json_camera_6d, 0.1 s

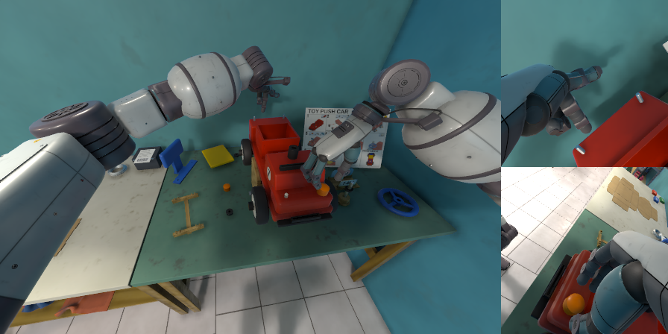R 217 31 470, 11 75 65, -98 20 -5, 46, tips 21 25 153, 34 91 155, 9 91 155. L 53 -256 746, 2 60 80, -9 80 -60, 0, tips 81 -108 103, 24 -69 156, 8 -54 93. Base. Head -9 41. Camera 1413, 0 -75 -66
{"right": {"position": [0.217, 0.031, 0.470], "rotation": [0.168, 0.633, -0.756, -0.979, 0.196, -0.054], "gripper": 0.046, "thumb": [0.021, 0.025, 0.153], "index": [0.034, 0.091, 0.155], "middle": [0.009, 0.091, 0.155]}, "left": {"position": [0.053, -0.256, 0.746], "rotation": [0.995, 0.061, -0.076, -0.095, 0.798, -0.596], "gripper": 0.000, "thumb": [0.081, -0.108, 0.103], "index": [0.024, -0.069, 0.156], "middle": [0.008, -0.054, 0.093]}, "base": [0.000, 0.000, 0.000], "head": [-0.149, 0.722]}

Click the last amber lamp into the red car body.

{"right": {"position": [0.217, 0.029, 0.468], "rotation": [0.168, 0.631, -0.757, -0.979, 0.196, -0.054], "gripper": 0.046, "thumb": [0.021, 0.025, 0.154], "index": [0.034, 0.091, 0.155], "middle": [0.009, 0.091, 0.155]}, "left": {"position": [0.053, -0.256, 0.746], "rotation": [0.995, 0.061, -0.076, -0.095, 0.797, -0.596], "gripper": 0.000, "thumb": [0.033, -0.051, 0.095], "index": [0.023, -0.070, 0.156], "middle": [0.008, -0.055, 0.093]}, "base": [0.000, 0.000, 0.000], "head": [-0.152, 0.720]}
